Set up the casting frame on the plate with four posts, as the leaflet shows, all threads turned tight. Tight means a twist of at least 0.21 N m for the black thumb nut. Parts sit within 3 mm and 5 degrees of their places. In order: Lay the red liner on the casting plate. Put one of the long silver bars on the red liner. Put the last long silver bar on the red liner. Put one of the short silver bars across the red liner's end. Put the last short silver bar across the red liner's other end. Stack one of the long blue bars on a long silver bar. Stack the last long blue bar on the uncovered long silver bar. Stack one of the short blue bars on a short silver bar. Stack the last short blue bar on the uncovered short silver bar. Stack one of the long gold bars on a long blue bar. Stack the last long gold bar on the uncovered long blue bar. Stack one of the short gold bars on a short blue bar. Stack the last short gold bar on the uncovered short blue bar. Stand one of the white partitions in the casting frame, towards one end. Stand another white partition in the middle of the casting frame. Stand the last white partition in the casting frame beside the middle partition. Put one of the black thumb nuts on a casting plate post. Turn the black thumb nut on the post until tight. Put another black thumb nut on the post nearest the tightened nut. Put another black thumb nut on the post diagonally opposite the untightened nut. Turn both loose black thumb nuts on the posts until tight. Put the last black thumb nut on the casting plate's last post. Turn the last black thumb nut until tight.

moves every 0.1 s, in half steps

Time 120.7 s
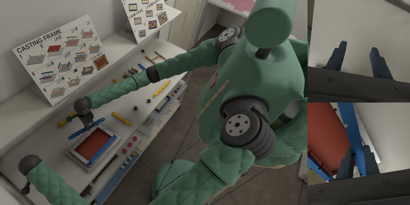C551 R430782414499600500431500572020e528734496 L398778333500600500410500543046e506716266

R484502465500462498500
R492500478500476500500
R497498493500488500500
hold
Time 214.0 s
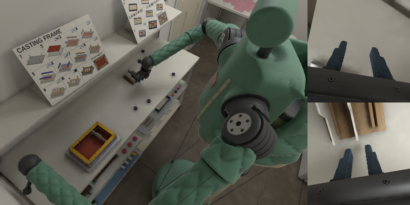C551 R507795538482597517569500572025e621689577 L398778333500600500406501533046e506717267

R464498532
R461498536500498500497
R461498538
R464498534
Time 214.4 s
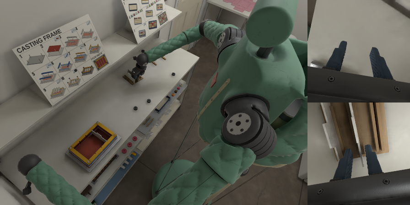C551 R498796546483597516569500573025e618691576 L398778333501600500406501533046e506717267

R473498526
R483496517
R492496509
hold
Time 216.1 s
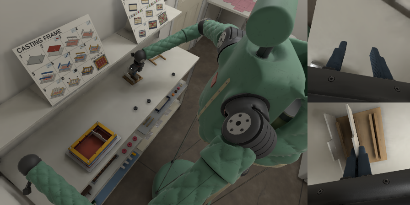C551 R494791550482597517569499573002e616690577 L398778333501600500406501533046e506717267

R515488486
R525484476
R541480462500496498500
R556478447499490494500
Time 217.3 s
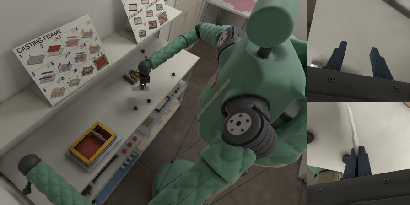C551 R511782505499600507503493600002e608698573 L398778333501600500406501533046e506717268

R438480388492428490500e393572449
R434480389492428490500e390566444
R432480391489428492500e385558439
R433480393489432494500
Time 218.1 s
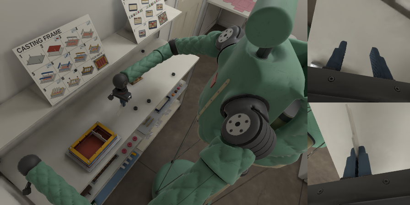C551 R481775458509600497414509550002e562718549 L398778333501600500406501533046e506717267

R429484396486428500500
R429486394484426499500
R432492399484428501500
R431496397484426501500
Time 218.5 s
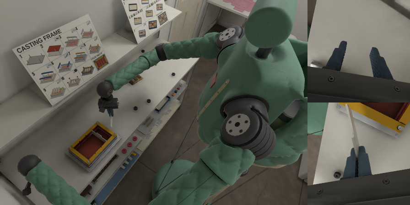C551 R463772432514599491401513489002e540719532 L398778333501600500406501533046e506717267

R430502399483424503500
R432506401481426503500
R434512401481426505500
R439516408483432505500
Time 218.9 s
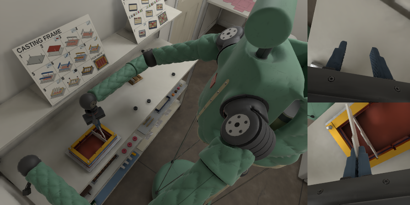C551 R448774410519597488423507436002e521717512 L398778333501600500406501533046e507717267

R455524433487448506500
R471528456489466504500
R489526484493484503500
R498518498
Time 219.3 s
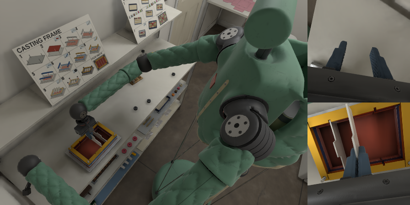C551 R440780399521597486444500417002e514716501 L398778333501600500406501533046e507717267

hold
hold
R502498500
hold
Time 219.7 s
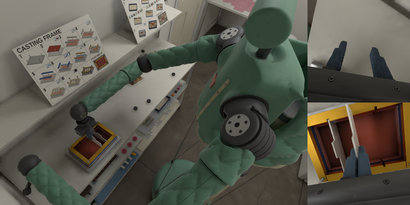C551 R440782399520597486444500417002e514717501 L398778333500600500406501533046e507717267

hold
hold
R503496505
R503496507
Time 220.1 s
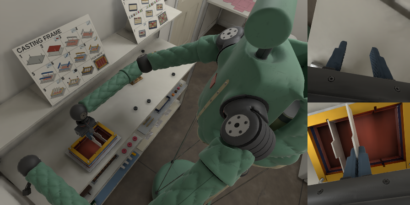C551 R440782399520597486444500417002e514717501 L398778333501600500406501533046e507717267

hold
hold
R502498502
hold
R502498502500500500507
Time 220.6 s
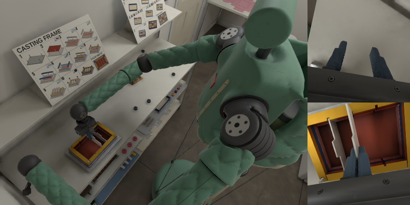C551 R440782400520597486444500417002e515717501 L398778333501600500406501533046e507717267

hold
R502500502
R500504502
R500510502
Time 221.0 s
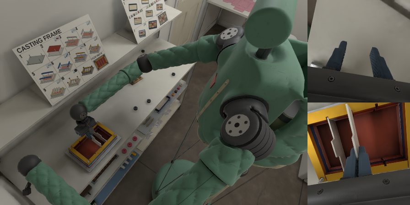C551 R440783400521597486444500417003e515717501 L398778333501600500406501533046e507717267

R502518502
R504524503
R504526503
R502526502
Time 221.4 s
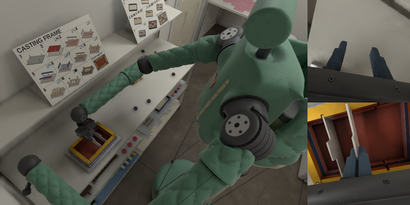C551 R440789400521597486444500417003e515719500 L398778333501600500406501533046e507717267

R502526500
R502524500
R502518502
R502508502
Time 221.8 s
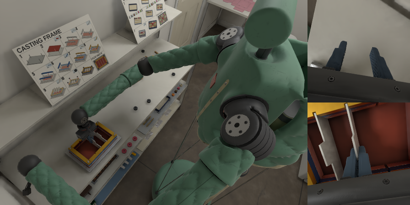C551 R440794400521597486444500417003e516721498 L398778333501600500406501533046e507717267

R504502503
hold
hold
R504502503500500498510
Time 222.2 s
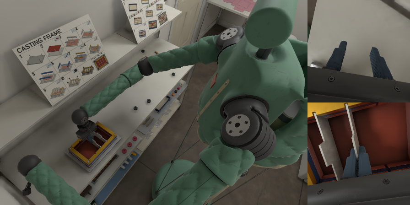C551 R440794400520597486444500417003e516721498 L398778333501600500406501533046e506717267

R504502503500500498505
R502500500500500500500
R502494500500500500497
R504490503500500500511
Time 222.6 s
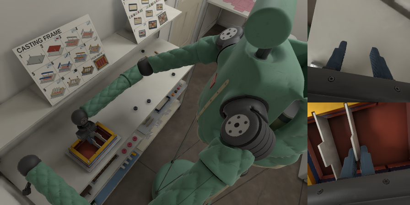C551 R440794400521597486444500417009e516721498 L397778333501600500406501533046e506717267

R504480503
R504466503500500500508
R503452507502504500500
R507444516504510501504
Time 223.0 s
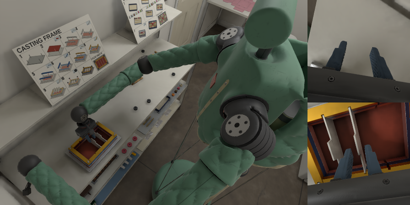C551 R440787401520597487442501419028e516719500 L398778333501600500406501533046e507717267

R519444534506522499500e501482531
R529450556510538500500
R539466580516556501500
R550486596518568501500
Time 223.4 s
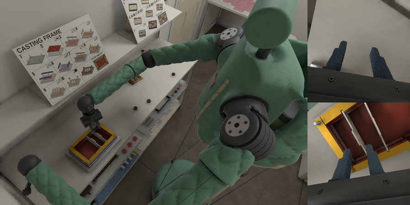C551 R447778414516598490418507443028e521717512 L398778333501600500406501533046e507717267

R556498607518578501500
R557506615518584501500
R558510620518586503500
R558512620517586505500
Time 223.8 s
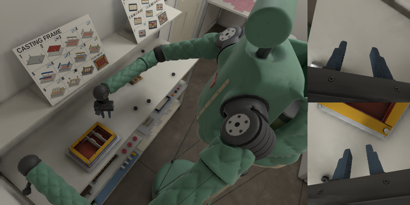C551 R459780439508600495400508503028e540719531 L398778333500600500406501533046e507717267

R559512616515586507500
R559514616513586506500
R559516618513586508500
R559516618510586510500
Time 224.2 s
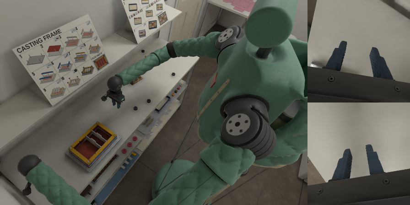C551 R471783465501600502423500564028e562720547 L398778333500600500406500533046e507717267

R559518618508586512500
R557518615508586514500
R557516615505586515500
R557516615503584517500
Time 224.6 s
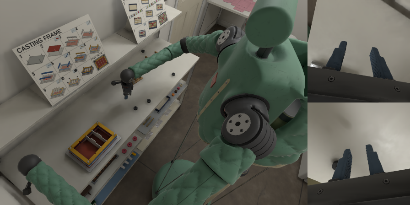C551 R483787490494600507478491597028e586717558 L398778333500600500406500533046e506717267

R559518618503586519500e594468541
R559520616501586518497
R556518611499582520500
R553518605499578520497
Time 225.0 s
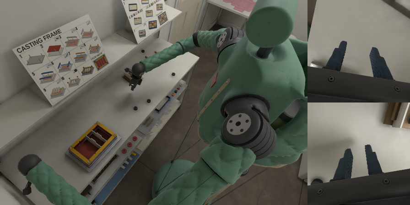C551 R496792515486598514541493591025e608708567 L398778333500600500406500533046e506717267

R542514582497562516500
R533512565498548514500
R523508543498534510500
R514504525501520506500
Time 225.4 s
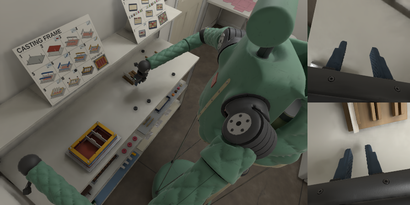C551 R502795528483597516567499574025e620702570 L398778333500600500406501533046e506717267

hold
hold
R502496498500500500500
hold
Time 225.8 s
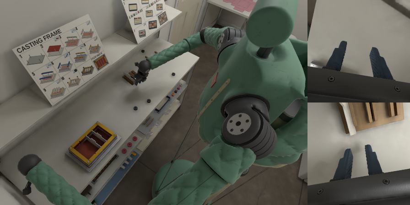C551 R502795529482597517570500571025e621702571 L398778333501600500406501533046e506717267

R500496500
R493496505500498500500
R483496517
R468498531500498500500
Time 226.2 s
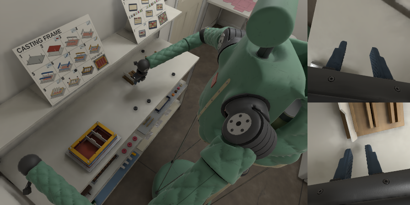C551 R499795532482597517569500572025e620702571 L398778333500600500406501533046e506717267

R456500543500498500497
R449500546
R454500545
R468498533
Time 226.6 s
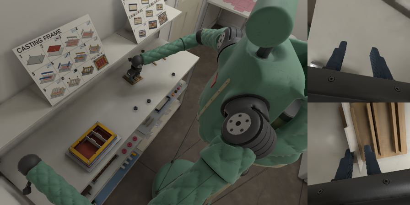C551 R489796542483597516569500573022e615704570 L398778333501600500406501533046e506717267

R480496519
R493494507
hold
R502496498502500500478
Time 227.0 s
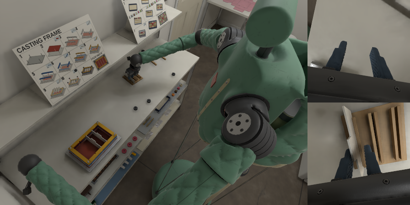C551 R487796544482597517569500573022e613705569 L398778333500600500406501533046e506717267

hold
hold
hold
hold
hold
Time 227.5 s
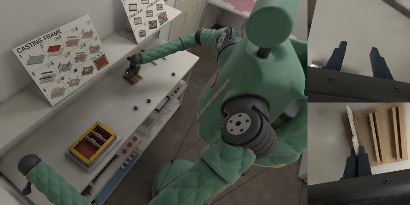C551 R487796544482597517569500573002e613705569 L398778333500600500406501533046e506717267

R502492498
R502488498
R502482498
R502480498
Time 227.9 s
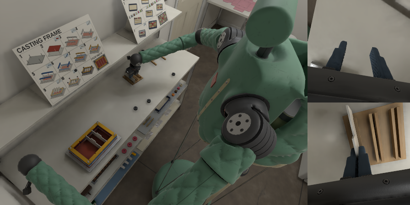C551 R487794544482597517569499573002e613704570 L398778333500600500406501533046e506717267

R501480496
R501480492500498500500
R499482480500490498500e482502499
R497486461503480496500e474508496
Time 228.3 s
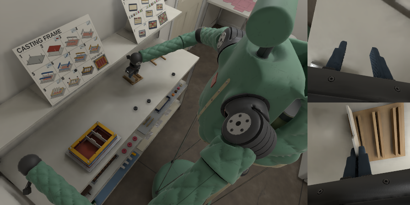C551 R487791541482597517565499576002e613702571 L398778333500600500406501533046e506717267

R493486438505466493500
R488482415506454491500
R480478395506442487500
R474476380505432485500
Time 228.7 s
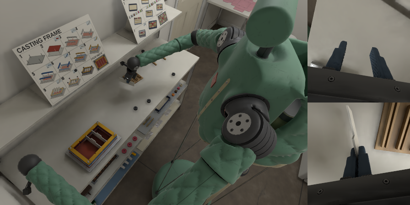C551 R483787521484598515531491595002e605706568 L398778333500600500406501533046e506717267

R470474379503430482500
R466472378503428482500
R462470378501426484500
R460468377499424484500
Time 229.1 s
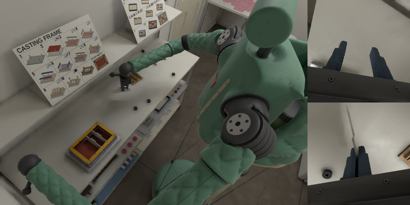C551 R475782495490599509475489596002e588713562 L398778333501600500406501533046e506717267

R460468379497424483500
R459468383496424485500e389514450
R458468381494424487500
R456470379492424488500
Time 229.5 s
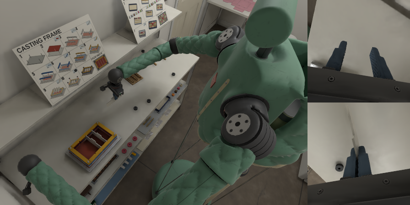C551 R465776469498600502426497567002e566716552 L398778333501600500406501533046e506717267

R456474381490424488500
R457476385490426490500
R455482383489426492500
R456488381489426494500
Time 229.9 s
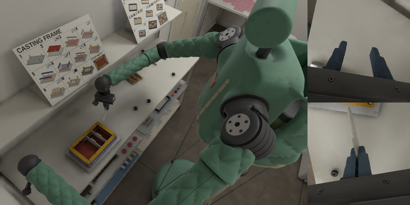C551 R456772447505600497403506524002e544717538 L398778333501600500406501533046e506717267

R455494383487428494500
R455498385487430496500
R455502383484428497500
R455506385484430497500
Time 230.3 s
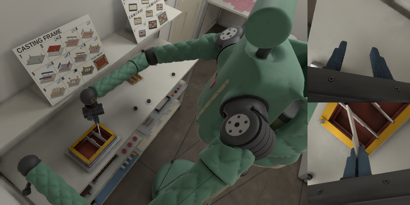C551 R445772417514599491408509462002e525716519 L398778333501600500406501533046e507717267

R456508389484434499500
R458512391482436501500
R464520406484444501500
R471522424487454502500
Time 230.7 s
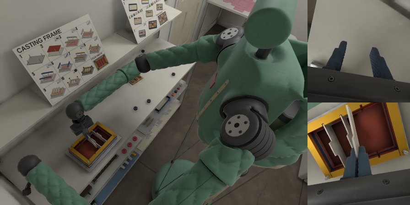C551 R435777395520597487434504425002e512715498 L398778333501600500406501533046e507717267

R482524452492470501500
R489522470494480501500
R496516487496490501500
R502510498
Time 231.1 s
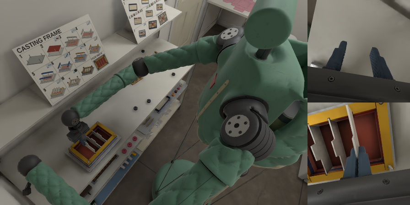C551 R433781389521597486444500417002e508715490 L398778333501600500406501533046e507717267

R504504503
hold
hold
R502498500500500500507
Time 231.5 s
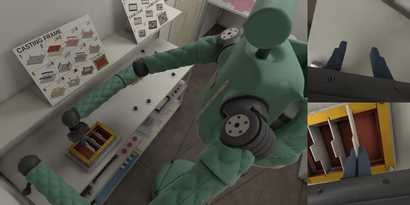C551 R433782389521597486444500417002e509716489 L398778333501600500406501533046e507717267

R502500500
R502504502
R502508502
R502514502500500502500
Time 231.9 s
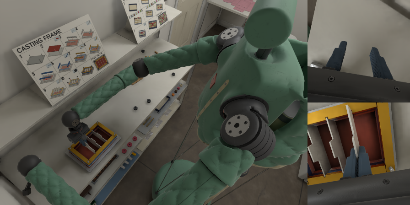C551 R433784389521597486444500417003e509716489 L398778333501600500406501533046e507717267

R502520500
R504524501
R504526501
R502528502
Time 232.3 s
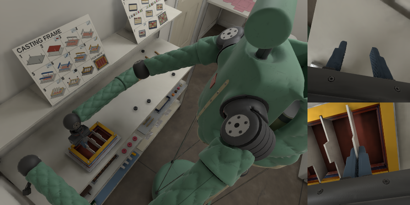C551 R433789389521597486444500417003e510718487 L398778333501600500406501533046e507717267

R502526502
R502518502
R502510502
R502504502
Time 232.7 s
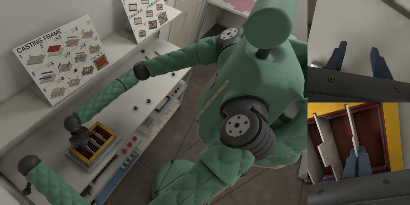C551 R433794389521597486444500417003e510719486 L398778333500600500406500533046e507717267

hold
hold
R504502503500500500510
R504502503500500500505
R504502503500500500510
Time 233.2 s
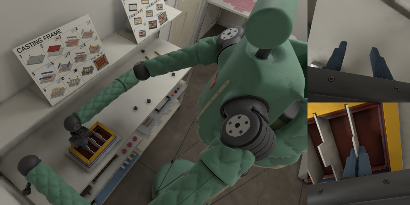C551 R433794389521597486444500417003e510719486 L398778333501600500406501533046e506717267

hold
hold
hold
R502492500500500500507
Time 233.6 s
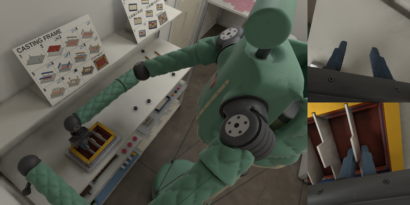C551 R433794389521597486444500417013e511720486 L398778333501600500406501533046e507717267

R502478500e486486489
R502460500500500500508
R502438502
R502424502
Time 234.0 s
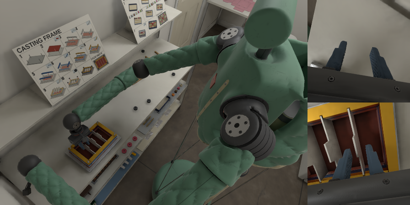C551 R433787389521597486444500417028e509717488 L398778333501600500406501533046e507717267

R502434502
R504458501
R504478501
R502492500500500500503
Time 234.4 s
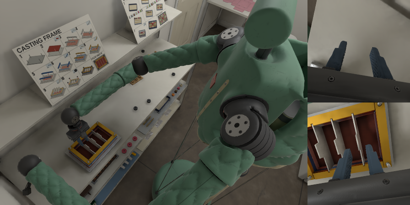C551 R433777389521597486444500417028e507714491 L398778333501600500406501533046e507717267

hold
hold
R504496503
hold
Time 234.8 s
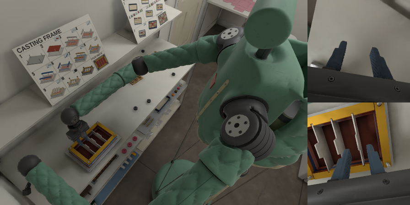C551 R433777389521597486444500417031e507714491 L398778333501600500406501533046e507717267

hold
hold
R501498496 L503496496 B500499499
R498498486500498500500 L503496484 B499498497
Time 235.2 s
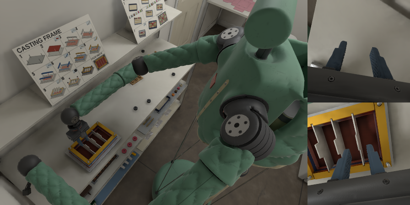C551 R433777389521597486444500417031e507714490 L398778333501600500406501534046e507717267

R498496475 L503496470500498500500 B499495493
R499494461500496500500 L506496456500496500500 B498492490
R496496453500494502500 L505494446500494502500 B497490488
R496498442500494502500 L507494436500494502500 B497489486
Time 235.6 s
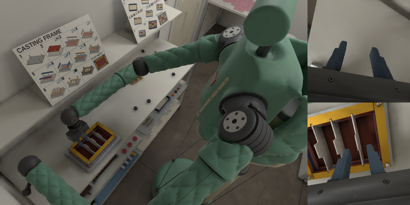C551 R433777389521597487444500417031e509713489 L398778332500600500406500533046e507716267

R495496436500494500500 L506494428500494500500 B497487484
R492496430500494500500 L505498422500492500500 B496486482
R490496427500492500500 L506498418498492500500 B496486482
R492496428500492502500 L506496420500492500500 B496485482
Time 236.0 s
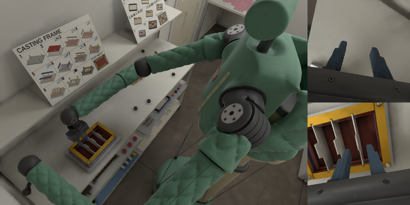C551 R433777389521597487445501417031e511712486 L398778332500600500406500533046e508713270

R494496432500494502500 L505496424500494500500 B496486483
R494496440500494500500 L508496432500494500500 B497488484
R495496446500494500500e480480429 L507494438500494500500 B497489486
R495498457 L505498450500496500500 B498490489
